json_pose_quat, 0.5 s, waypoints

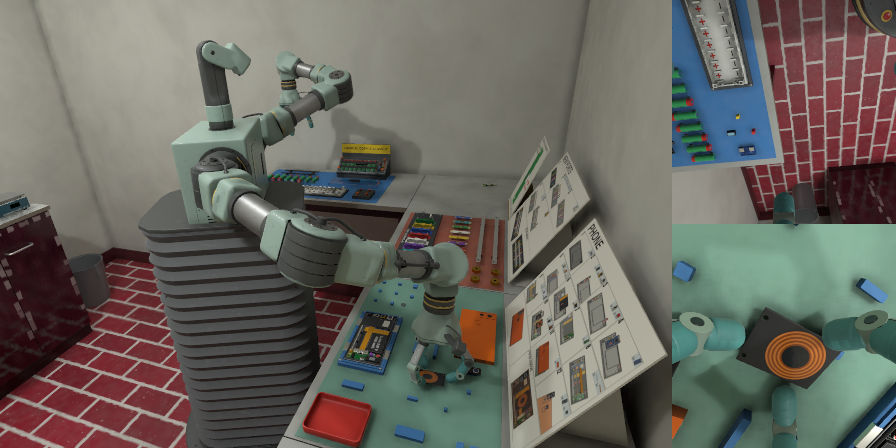R 465 -452 811, -9 -18 -98, -94 35 3, 54, tips 0 -35 136, 30 17 136, -30 17 136. L 164 588 1122, 0 0 -100, 0 -100 0, 142, tips 0 82 147, 71 -41 147, -71 -41 147. Base. Camera 281 -1075 1450, 2 91 -42, 100 -4 -6
{"right": {"position": [0.465, -0.452, 0.811], "rotation": [0.090, 0.568, -0.817, 0.046], "gripper": 0.054, "thumb": [0.000, -0.035, 0.136], "index": [0.030, 0.017, 0.136], "middle": [-0.030, 0.017, 0.136]}, "left": {"position": [0.164, 0.588, 1.122], "rotation": [0.001, 1.000, 0.000, -0.001], "gripper": 0.142, "thumb": [0.000, 0.082, 0.147], "index": [0.071, -0.041, 0.147], "middle": [-0.071, -0.041, 0.147]}, "base": [0.000, 0.000, 0.000]}

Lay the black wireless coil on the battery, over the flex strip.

{"right": {"position": [0.463, -0.453, 0.807], "rotation": [0.091, 0.567, -0.817, 0.048], "gripper": 0.031, "thumb": [0.000, -0.030, 0.135], "index": [0.024, 0.014, 0.134], "middle": [-0.024, 0.014, 0.134]}, "left": {"position": [0.164, 0.587, 1.123]}}
